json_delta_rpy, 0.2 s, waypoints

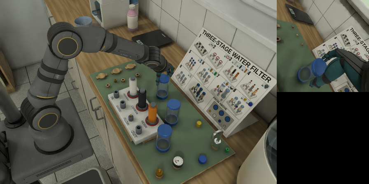R 575 40 130, 0 0 -100, 94 34 0, 70, tips 12 -2 104, 18 81 105, 4 80 106. Base. Camera 133 -571 822, 32 61 -72, 89 -46 -1

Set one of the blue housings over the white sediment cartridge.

{"arm": {"position": {"x": 0.1, "y": 0.1, "z": 0.2}, "grip": 0.65, "thumb": {"thumb_x": 0.0, "thumb_y": 11.2, "thumb_z": 0.0}, "index": {"index_x": 0.0, "index_y": -10.7, "index_z": 0.0}, "middle": {"middle_x": 0.0, "middle_y": -9.6, "middle_z": 0.0}}}
